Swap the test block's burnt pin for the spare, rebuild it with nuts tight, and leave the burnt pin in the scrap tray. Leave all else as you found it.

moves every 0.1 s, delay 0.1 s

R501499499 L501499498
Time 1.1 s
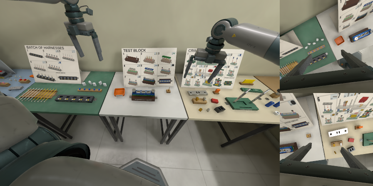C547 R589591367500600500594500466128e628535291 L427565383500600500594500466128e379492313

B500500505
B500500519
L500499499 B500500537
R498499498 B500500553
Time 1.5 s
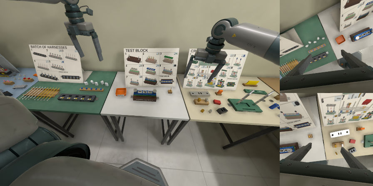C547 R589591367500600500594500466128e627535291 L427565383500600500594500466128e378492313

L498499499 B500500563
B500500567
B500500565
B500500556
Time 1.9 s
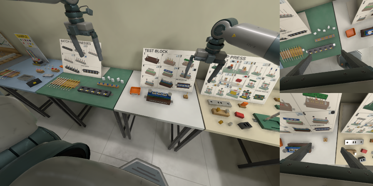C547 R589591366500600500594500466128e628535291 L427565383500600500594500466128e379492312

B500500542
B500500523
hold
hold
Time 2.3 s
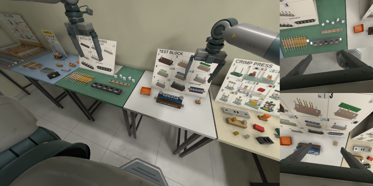C547 R589591366500600500594500466128e628535291 L427565383500600500594500466128e379492313

hold
hold
R499499499500501500460
R497499498500505500460
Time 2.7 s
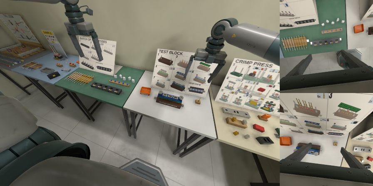C547 R589591367500600500594500465110e628535291 L427565383500600500594500466128e379492313

R494499498500512500460
R485499497500526500472
R476499497500539500500
R467499496500552500500e486489509
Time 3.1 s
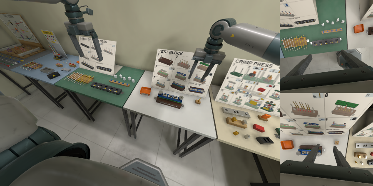C547 R585591366500600500584500446060e626534292 L427565383500600500594500466128e379492313

R462499496500561500500
R460499496501566500500
R458499495501569500500
R458499495501570500500
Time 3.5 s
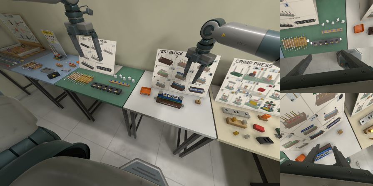C547 R573591365501600500534500406060e622531295 L427565383500600500594500466128e379492313

R458499495500570500500
R458499495500570500500e475487514
R457499495500571500500
R458500496501572500500
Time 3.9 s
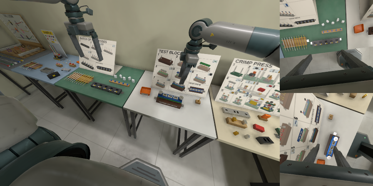C547 R560592364501600500462500407060e615527299 L427565383500600500594500466128e379492313

R460502495501573500500
R463505496501573501500
R468508496500574501500
R473511497500575501500
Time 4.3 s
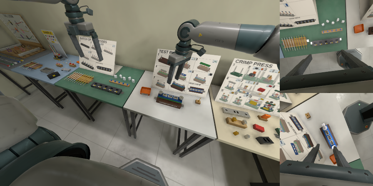C547 R548593363500600500408500460060e608524302 L427565383500600500594500466128e379492313

R479516497500576500500
R482519497500577500500e485495506
R486522497500577500500
R488522497501577500500
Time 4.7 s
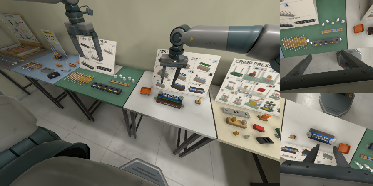C547 R542599363500600499408500538060e603522304 L427565383500600500594500466128e379492313

R489523498501575500500
R490521498500571500500
R492519498500563500500
R493515498500552500500
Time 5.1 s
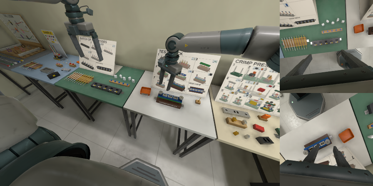C547 R539606363500600500459500591060e600521306 L427565383500600500594500466128e379492313

R496511498500538500500
R497507498500526500500
hold
hold
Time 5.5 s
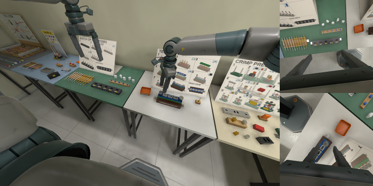C547 R538609362500600500493500600060e599521306 L427565383500600500594500466128e379492313

R500500499
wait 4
R500499498
R500498497
hold
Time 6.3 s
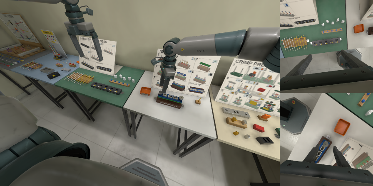C547 R537609362500600500495500600060e599521306 L427565383500600500594500466128e379492313

R501498498
hold
hold
R500502499500501500484
R499505498
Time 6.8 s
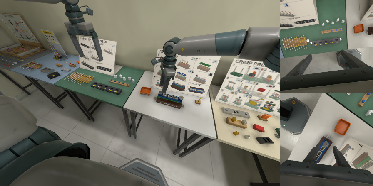C547 R537609362500600500495500600060e599521306 L427565383500600500594500466128e379492313

R498511497500502500500
R497515497
R497517496500502500500
R498516497501502500500
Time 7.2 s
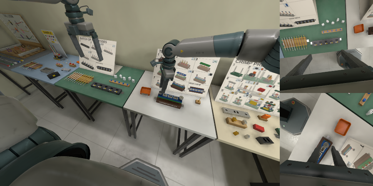C547 R537612362500600499497501600044e598523307 L427565383500600500594500466128e379492313

R499512497
R499508498
R499504498500501500500
R500502498
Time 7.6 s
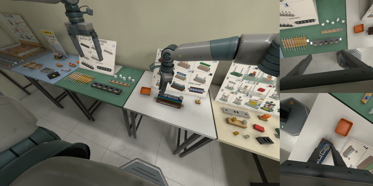C547 R536616361500600500498500600044e598524307 L427565383500600500594500466128e379492313

hold
R501500499500500500469
R501499499
hold
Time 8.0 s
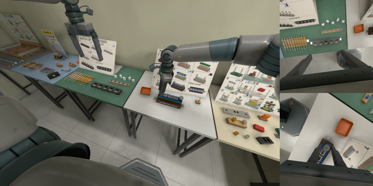C547 R536617361500600500499500600027e598525308 L427565383500600500594500466128e379492313

hold
hold
hold
R501499498500477500500
R501499498500454500500
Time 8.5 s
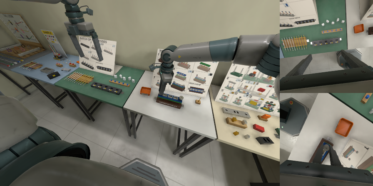C547 R536617361500600500495500600025e598525308 L427565383500600500594500466128e379492313

R501499498500433500500e503513502
R501499498500425500500
R501499498500422500500
R501499498500421500500
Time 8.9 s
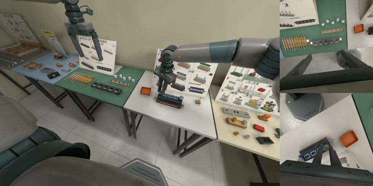C547 R536616361500600500430500572025e600528308 L427565383500600500594500466128e379492312

R500499498500420500500
R500499498500420500500
R500499498499421500500
R500499498499421500500e500511502
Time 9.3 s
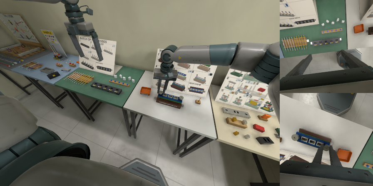C547 R536616361500600500400500496025e601532308 L427565383500600500594500466128e379492312

R500499498499421500500
R500499498499420500500
R500499498499420500500
R500499498500420500500
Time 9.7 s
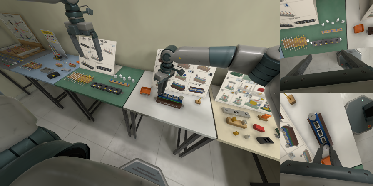C547 R536616361501600500436501423025e601535308 L427565383500600500594500466128e379492312

R500499498500421501500
R500499498499421501500
R500499498499421501500e500508501
R500499498499420500500
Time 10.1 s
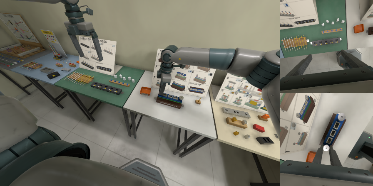C547 R536616361500600501513501401025e602538308 L427565383500600500594500466128e379492312

R500499498499420500500
R500499498499420500500
R500499498499421500500
R500499498499421500500
